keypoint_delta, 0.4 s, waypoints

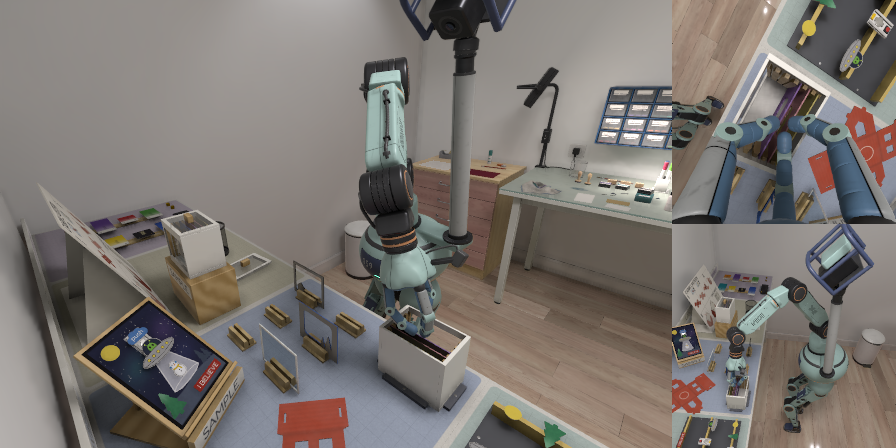R 139 408 469, 24 95 -21, -70 2 -71, 12, tips 0 -14 146, 12 7 146, -11 7 146. Base. Camera 534, -1 40 92, 100 3 0

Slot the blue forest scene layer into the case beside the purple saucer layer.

R350492569514494488494491470t500494500i506503500m493503500 B500500500
